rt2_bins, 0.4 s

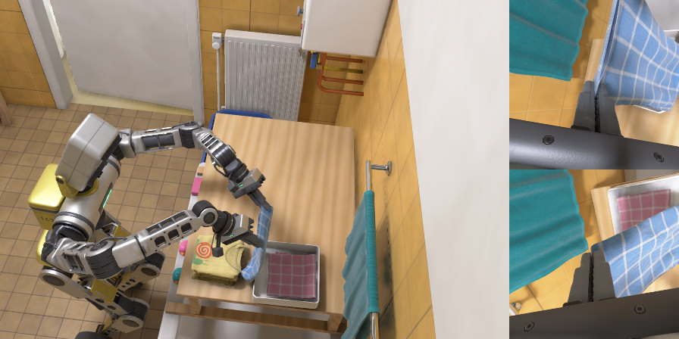R 639 -110 1153, 72 10 -68, -68 -5 -73, 2. L 636 28 1148, 70 -32 -63, -68 -5 -73, 2. Base. Camera 720 -892 2484, -8 62 -78, 98 18 4

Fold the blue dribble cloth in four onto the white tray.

0 149 129 113 129 116 127 255 149 129 113 129 117 128 255 128 128 128
